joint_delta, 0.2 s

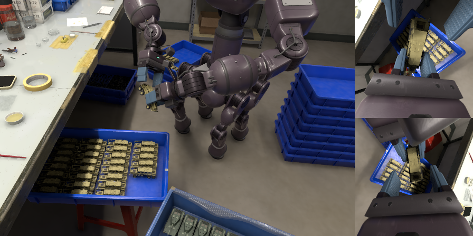R joints 106 24 -104 79 41 -31 22, 733 143 847, 55 47 -70, 81 -8 58, 70. L joints 60 53 -49 77 -71 38 -100, 766 201 811, 37 -71 -59, -82 5 -57, 35. Torso joints 169. Camera 1254 757 1369, -57 -50 -65, -71 71 7

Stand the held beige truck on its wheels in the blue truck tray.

R520562516611484453525500 L509492476476475463582496
